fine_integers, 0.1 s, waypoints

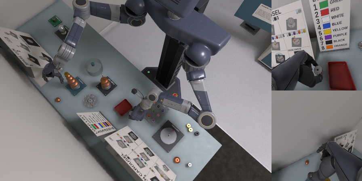R 658 -275 275, 27 22 -94, 63 -78 -1, 48, tips 15 4 125, 15 89 126, 6 43 74, -10 41 66, -21 39 59. L 456 122 65, 12 -34 -93, -94 -33 0, 13, tips 15 -25 124, 15 -63 125, 7 -44 67, -10 -40 60, -21 -40 54. Base. Camera 633 339 1300, -23 -24 -94, -71 71 0
65829,-27490,27503,-28075,-9845,-5031,4761,1545,377,12467,1545,8929,12564,633,4347,7388,-976,4058,6558,-2149,3896,5944,45630,12177,6477,23651,-16750,4412,1325,1499,-2505,12438,1519,-6255,12537,661,-4406,6747,-984,-3962,5976,-2117,-3954,5424,0,0,0

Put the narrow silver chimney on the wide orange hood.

65807,-27605,27496,-28048,-9927,-4971,4788,1544,385,12468,1548,8947,12564,634,4353,7367,-984,4119,6462,-2084,3954,5862,44933,5812,12477,22868,-17643,4240,52,1659,-4930,11721,1918,-3992,11658,662,-4405,6425,-990,-4020,5799,-2128,-4076,5160,70,13,-6
